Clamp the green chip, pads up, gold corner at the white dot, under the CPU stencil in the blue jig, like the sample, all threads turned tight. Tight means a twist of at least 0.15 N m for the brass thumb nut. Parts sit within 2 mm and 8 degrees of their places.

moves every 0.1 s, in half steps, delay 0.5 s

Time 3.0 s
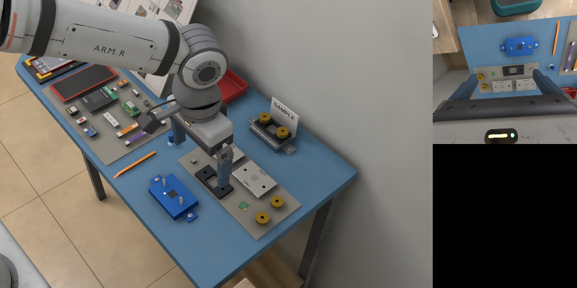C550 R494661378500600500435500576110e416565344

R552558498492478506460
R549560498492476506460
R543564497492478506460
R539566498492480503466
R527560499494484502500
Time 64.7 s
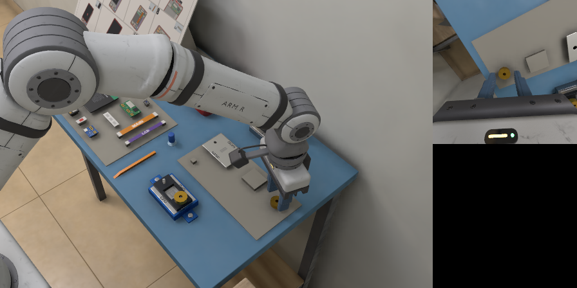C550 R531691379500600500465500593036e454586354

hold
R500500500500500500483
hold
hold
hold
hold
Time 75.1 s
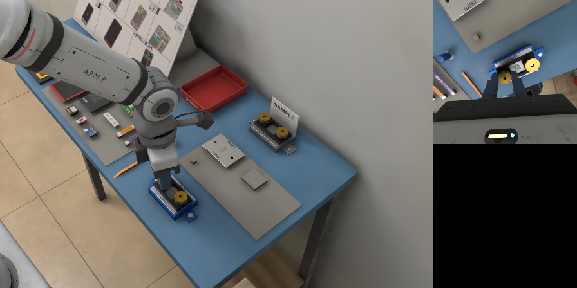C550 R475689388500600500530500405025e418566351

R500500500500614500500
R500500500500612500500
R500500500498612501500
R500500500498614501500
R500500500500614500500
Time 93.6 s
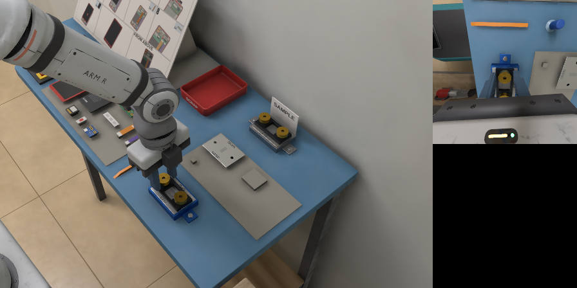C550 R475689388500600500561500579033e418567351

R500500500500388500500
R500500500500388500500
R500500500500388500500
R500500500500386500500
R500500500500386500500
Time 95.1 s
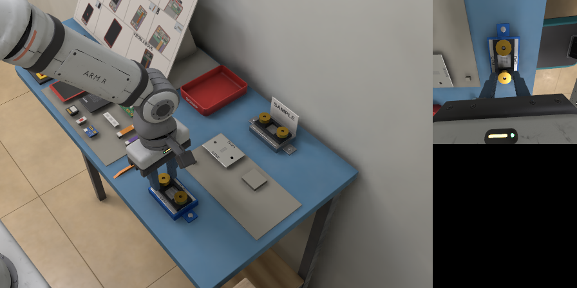C550 R475689388500600500435500424033e418567351

R500500500500476500500
R500500500500496500500
hold
R500500500500502500486
R500500500500506500500
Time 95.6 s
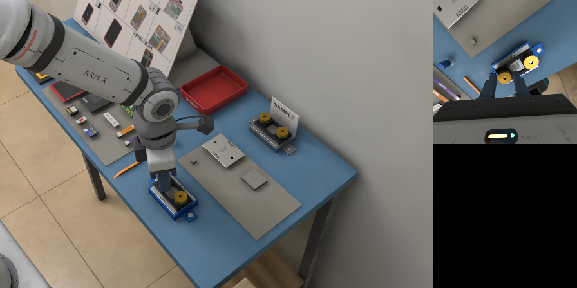C550 R475689388500600500527500404033e418567351

R500500500500516500500
R500500500500550500500
R500500500500586500500
R500500500500604500500
R500500500500606500492
R500500500500606500500
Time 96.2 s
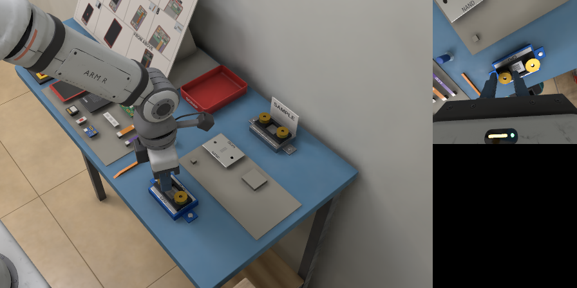C550 R475689388500600500530500404026e418567351

R500500500500606500500
R500500500500606500500
R500500500500606500500
R500500500498606501500
R500500500498606501500
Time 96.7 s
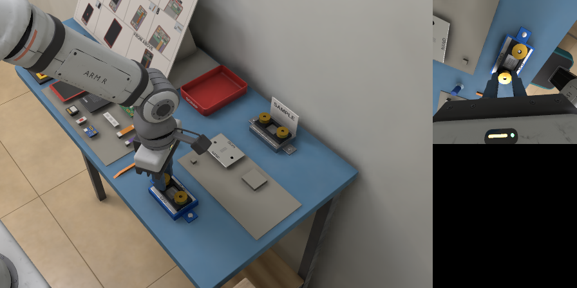C550 R475689388500600500450500413024e418567351

R500500500500606500500
R500500500500606500500
R500500500500606500500
R500500500500604500500
R500500500500604500500
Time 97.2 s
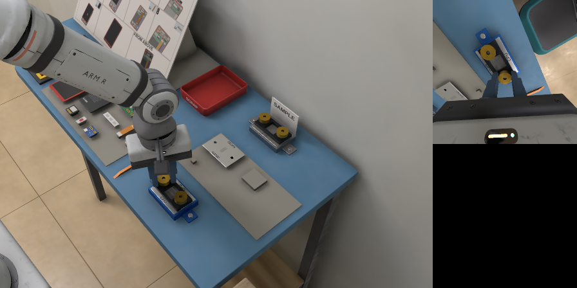C550 R475689388500600500400500492024e418567351

R500500500500606500500
R500500500500606500500
R500500500500606500500
R500500500501606502500
R500500500500604503500
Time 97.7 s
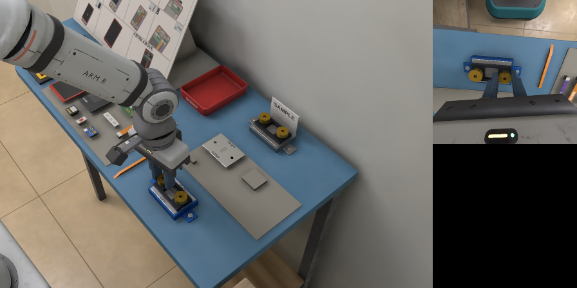C550 R475689388500600500436500577024e418567351

R500500500498586501500
R500500500500568500500
R500500500500560500500
R500500500500558500500
R500500500500556500500
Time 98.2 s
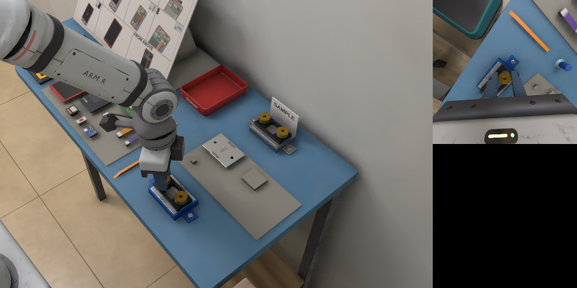C550 R475689388500600500518500598024e418567351

R500500500500556500500
R500500500500558500500
R500500500500558500500
R500500500498558501500
R500500500498554501500
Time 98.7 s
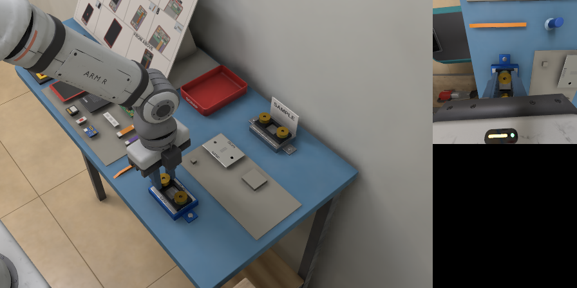C550 R475689388500600500575500566024e418567351

R500500500500542500500
R500500500500496500500
hold
hold
hold
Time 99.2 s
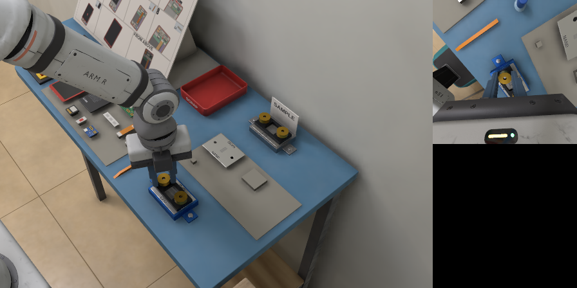C550 R475689388500600500598500520024e418567351

hold
R500500500500498500520
hold
hold
hold
R500498500
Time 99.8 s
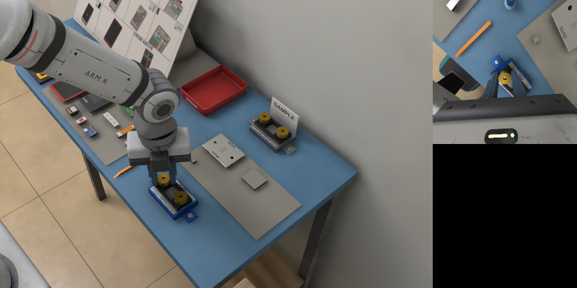C550 R475689388500600500599500512024e418567351

R500488500
R500476500
R500458500
R500444500
R500434500
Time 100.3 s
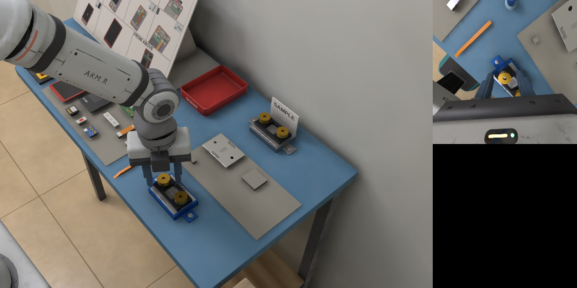C550 R475689388500600500599500513044e418567351

R500430500
R500436500
R500450500
R500472500
R500490500
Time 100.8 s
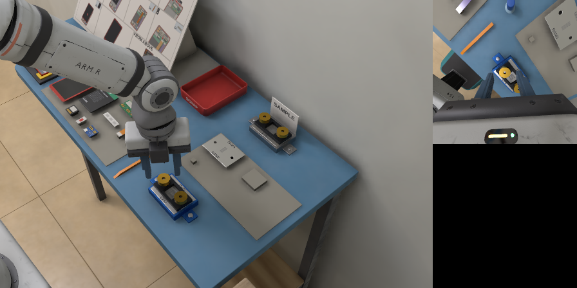C550 R475681388500600500599500513044e414565348

R500498500
hold
hold
hold
hold
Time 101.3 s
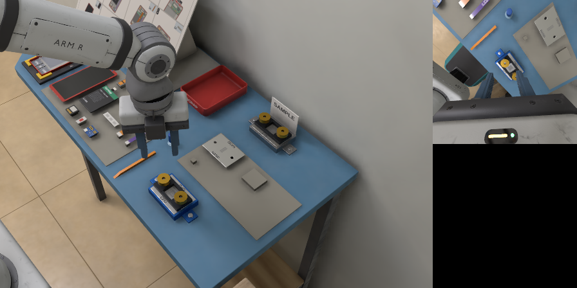C550 R475667388500600500599500513044e407563344

R500502500
hold
hold
hold
hold
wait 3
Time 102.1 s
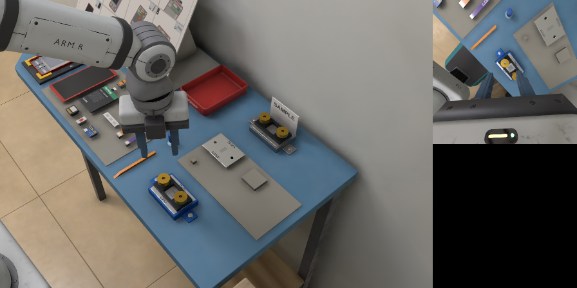C550 R475667388500600500599500513044e407563344

hold
hold
hold
hold
hold
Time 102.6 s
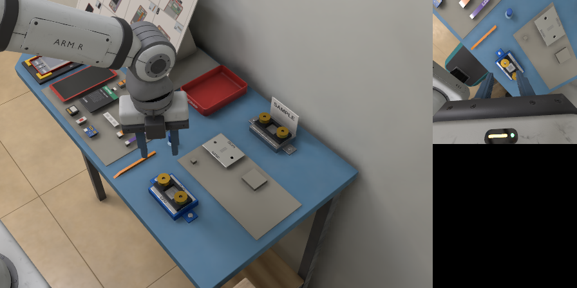C550 R475667388500600500599500513044e407563344

hold
hold
hold
hold
hold
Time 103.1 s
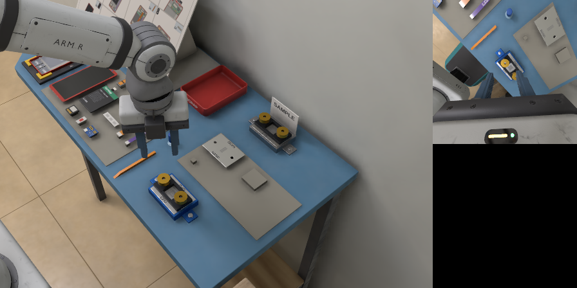C550 R475667388500600500599500513044e407563344

done
